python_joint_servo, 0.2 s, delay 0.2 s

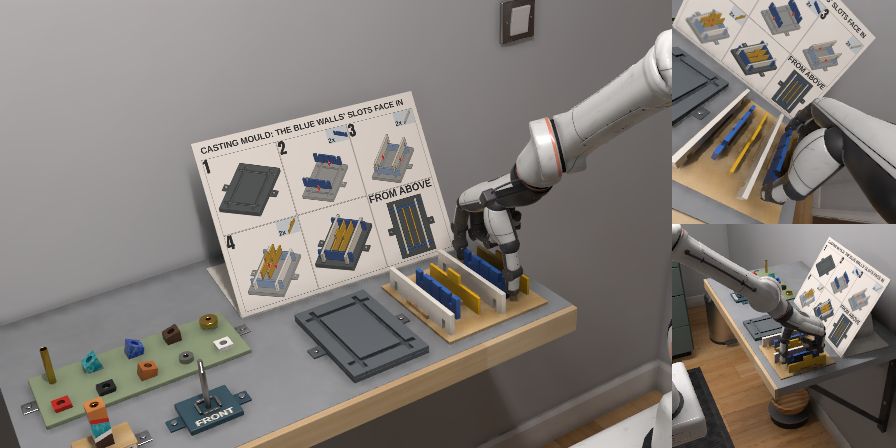R joints 5 -6 135 7 17 -19, 540 -26 41, 0 0 -100, 100 0 0, 77, tips 22 0 177, 22 135 178, 9 62 105, -14 57 94, -31 55 85. Torso joints 460. Camera -462 752 803, 79 -40 -47, -48 -87 -8
arm.servo_j([0.090, -0.101, 2.348, 0.115, 0.292, -0.340])
arm.gripper.move(0.077)
arm.move_thumb(0.022, 0.000, 0.177)
arm.move_index(0.022, 0.135, 0.178)
arm.move_middle(0.009, 0.062, 0.105)
arm.move_ring(-0.014, 0.057, 0.094)
arm.move_little(-0.031, 0.055, 0.085)
torso.move(0.460)

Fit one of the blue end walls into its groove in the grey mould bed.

arm.servo_j([0.090, -0.100, 2.348, 0.114, 0.292, -0.339])
arm.gripper.move(0.060)
arm.move_thumb(0.022, 0.020, 0.178)
arm.move_index(0.022, 0.115, 0.181)
arm.move_middle(0.009, 0.062, 0.100)
arm.move_ring(-0.014, 0.057, 0.091)
arm.move_little(-0.030, 0.056, 0.081)
